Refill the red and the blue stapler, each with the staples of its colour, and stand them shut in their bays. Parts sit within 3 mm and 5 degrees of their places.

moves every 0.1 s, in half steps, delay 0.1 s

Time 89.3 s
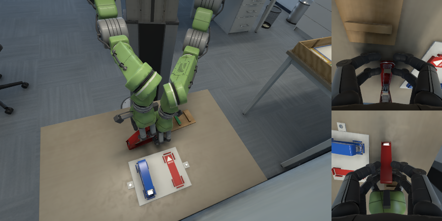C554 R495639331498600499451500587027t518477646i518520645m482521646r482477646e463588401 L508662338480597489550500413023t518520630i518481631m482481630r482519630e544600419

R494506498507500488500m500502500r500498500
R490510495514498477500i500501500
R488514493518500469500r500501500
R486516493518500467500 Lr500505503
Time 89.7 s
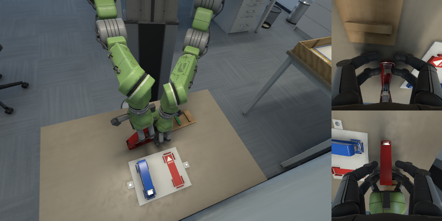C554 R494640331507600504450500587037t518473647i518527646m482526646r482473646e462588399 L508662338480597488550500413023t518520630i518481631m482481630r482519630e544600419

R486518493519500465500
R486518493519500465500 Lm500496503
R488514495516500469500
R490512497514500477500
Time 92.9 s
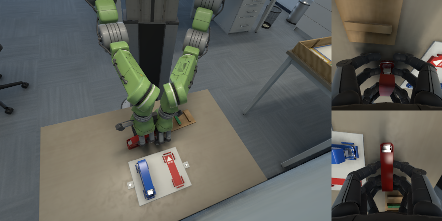C554 R495651331498600498453500588021t519482646i518519646m482519646r482482646e463592401 L508662338480597488550500413023t518520630i518481631m482480631r482520631e544600419

R498496500502500494500 L506496506
R498496500503500492500 L517486511500502500500m500497502
L531476518m500502499r500502502
R500492502500500500500 L542468523500504500500m500504498r500498499
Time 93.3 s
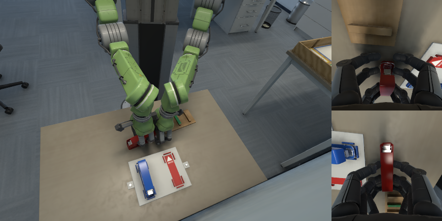C554 R495651331500600500453500588021t518482646i518519646m482519646r482482646e463592401 L509661339480597489550500413023t518520630i518481631m482476633r482523633e544600420

R500486502 L544466523r500496497
R500484502 L533474516500502498500
R502484502 L517486509m500501499
L506494504
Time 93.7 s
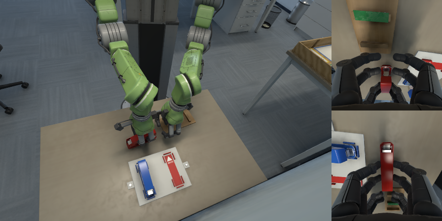C554 R495649331500600500453500588021t519482646i518519646m482519646r482482646e463591401 L517655343480597489548500412023t518520630i518481631m482480631r482520631e547600425

hold
L500500502
hold
hold
R504492504500498500500 L509490509
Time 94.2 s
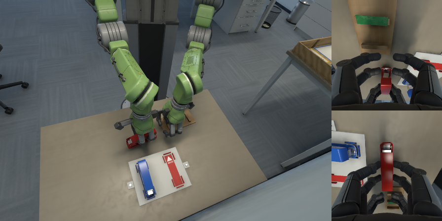C554 R495648331500600500453500588021t519482646i518519646m482519646r482482646e463591401 L518654343480597489548500412023t518519630i518481631m482481631r482520631e547599425

R512486505500494500500 L521480516
R530478506500478500500 L534468523500498500500
R548472503500460500500 L542462527
R559472492500444500500 L548458529500498500500
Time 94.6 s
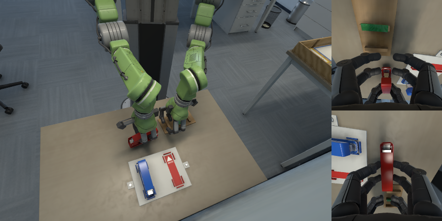C554 R498646331500600500447500585021t519482646i518519646m482519646r482482646e464590400 L522651346480597489548500412023t518519630i518481631m482481631r482520631e548599428

R560478480500434500500 L546460529500498500500
R559480466500430500500 L538468525
R553484458500430500500t500532482i500456471r500544472 L525478518502498500500
R548486451500430498500 L511488509
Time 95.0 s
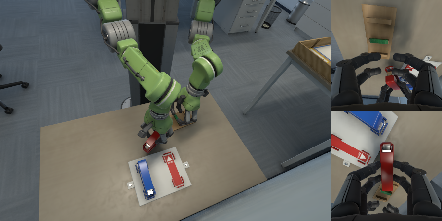C554 R510642327499600500415499553021t519482646i518519646m482519646r482482646e471585393 L531643351480597488550500413023t518519630i518481631m482481631r482520631e550597434

R544492449500430498500
R542496445500430498500
R540500443500430498500
R536506442500434498500 L500498502
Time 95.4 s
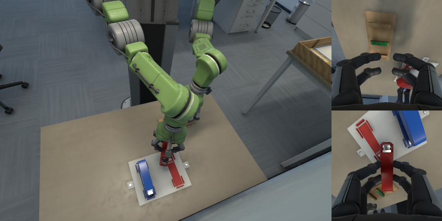C554 R520640316499600501400499506021t519482646i518519646m482519646r482482646e479578381 L533641352480597489550500414023t518519630i518481631m482481631r482520631e550597435

R532510446498440498500
R523516460498460498500
R514518473498480498500
R503512488
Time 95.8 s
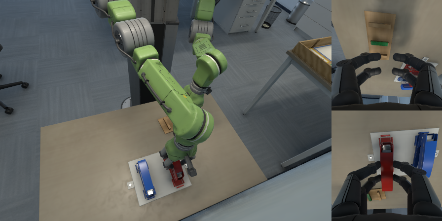C554 R527643305499600502406500465021t519482646i518519646m482519646r482482646e486570369 L533641352480597489550500414023t518519630i518481631m482481631r482520631e550597435

hold
hold
R498498502
hold
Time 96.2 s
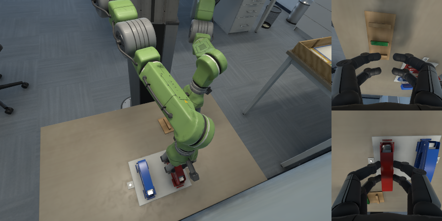C554 R527645304500600501407501463021t519482646i518519646m482519646r482482646e487569368 L533641352480597489550500414023t518519630i518481631m482481631r482520631e550597435

hold
hold
hold
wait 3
R496498504 L496500502
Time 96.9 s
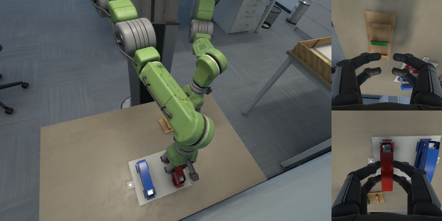C554 R527645303500600501407501463021t519482646i518519646m482519646r482482646e487569368 L533641352480597489550500414023t518519630i518481631m482481631r482520631e550597435

hold
L498498502
hold
hold
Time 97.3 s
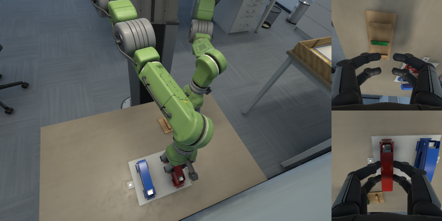C554 R527645304500600501407501463021t519482646i518519646m482519646r482482646e487569368 L533641352480597489550500414023t518519630i518481631m482481631r482520631e550597435

R500500500
R500504500
R498510500
R498516502
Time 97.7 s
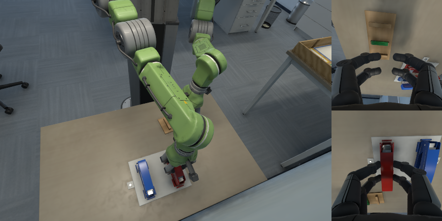C554 R527646303500600501407500463021t519482646i518519646m482519646r482482646e487569367 L533641352480597489550500414023t518519630i518481631m482481631r482520631e550597435

R498514500t500532483i500455470
R500512502
R498508502
R498506504
